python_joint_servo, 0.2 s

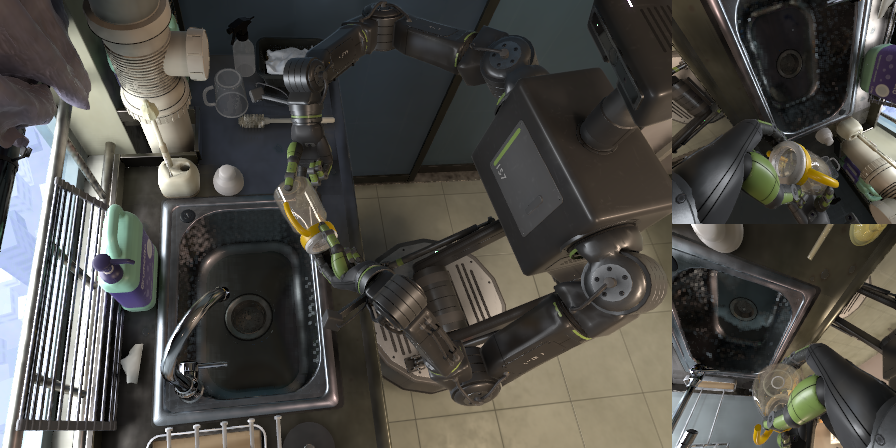R joints 53 56 -47 108 -76 69 -16, 476 -125 188, 38 91 -15, -35 0 -94, 71, tips 15 1 126, 23 89 128, 6 85 126, -10 43 56, -22 41 51. L joints 34 12 -21 118 58 -97 155, 454 -14 200, 25 -96 -9, -4 -10 99, 58, tips 14 -11 124, 24 -84 125, 6 -84 125, -10 -43 56, -22 -41 51. Torso joints 394. Base. Camera 604 323 1015, -20 -40 -89, -96 26 10
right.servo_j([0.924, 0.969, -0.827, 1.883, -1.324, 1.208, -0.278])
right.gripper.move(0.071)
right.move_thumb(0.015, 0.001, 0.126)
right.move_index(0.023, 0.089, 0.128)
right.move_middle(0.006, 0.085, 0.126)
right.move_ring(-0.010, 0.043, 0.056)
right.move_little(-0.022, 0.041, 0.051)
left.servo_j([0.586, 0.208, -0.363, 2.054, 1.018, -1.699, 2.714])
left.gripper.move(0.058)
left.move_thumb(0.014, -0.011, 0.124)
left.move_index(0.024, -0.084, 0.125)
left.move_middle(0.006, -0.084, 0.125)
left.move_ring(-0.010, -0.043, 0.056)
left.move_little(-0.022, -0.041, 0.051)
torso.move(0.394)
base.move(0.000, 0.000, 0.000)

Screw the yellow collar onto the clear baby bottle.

right.servo_j([0.922, 0.963, -0.829, 1.874, -1.321, 1.209, -0.287])
right.gripper.move(0.056)
right.move_thumb(0.015, 0.031, 0.125)
right.move_index(0.023, 0.084, 0.129)
right.move_middle(0.005, 0.061, 0.120)
right.move_ring(-0.010, 0.042, 0.056)
right.move_little(-0.021, 0.041, 0.052)
left.gripper.move(0.043)
left.move_thumb(0.018, -0.048, 0.116)
left.move_index(0.022, -0.065, 0.123)
left.move_middle(0.006, -0.065, 0.121)
left.move_ring(-0.010, -0.043, 0.055)
left.move_little(-0.021, -0.041, 0.051)
base.move(0.000, 0.000, -0.001)
